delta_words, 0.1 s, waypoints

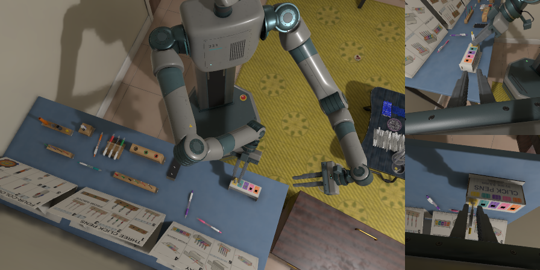R 101 1462 303, -28 71 -65, 92 0 -40, 19. L 350 1375 270, -82 58 2, 3 0 100, 20. Base. Camera 1552, -4 94 33, 100 4 0

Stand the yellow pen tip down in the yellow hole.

R right 0 tipaway 0 close 4 L right 0 tipaway 0 B500500500
